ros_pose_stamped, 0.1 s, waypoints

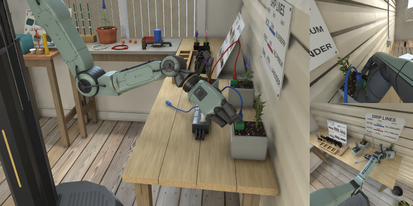R 704 -367 935, 74 -3 -67, -4 -100 0, 15, tips 22 33 129, 23 80 131, 8 53 90, -13 48 79. Base. Camera 384 -1158 1385, 7 90 -43, 99 -10 -5
pose: {position: {x: 0.7040, y: -0.3667, z: 0.9346}, orientation: {x: 0.914, y: -0.017, z: 0.406, w: 0.009}}
gripper: {position: 0.0148}
thumb: {thumb_x: 0.0221, thumb_y: 0.0327, thumb_z: 0.1285}
index: {index_x: 0.0231, index_y: 0.0804, index_z: 0.1308}
middle: {middle_x: 0.0076, middle_y: 0.0526, middle_z: 0.0895}
ring: {ring_x: -0.0135, ring_y: 0.0482, ring_z: 0.0795}
base: {forward: 0.0000, left: 0.0000, turn_left: 0.000}

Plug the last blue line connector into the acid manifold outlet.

pose: {position: {x: 0.6582, y: -0.3200, z: 0.9578}, orientation: {x: 0.907, y: 0.126, z: 0.401, w: -0.022}}
gripper: {position: 0.0151}
thumb: {thumb_x: 0.0222, thumb_y: 0.0320, thumb_z: 0.1284}
index: {index_x: 0.0233, index_y: 0.0807, index_z: 0.1300}
middle: {middle_x: 0.0076, middle_y: 0.0527, middle_z: 0.0897}
ring: {ring_x: -0.0135, ring_y: 0.0488, ring_z: 0.0792}
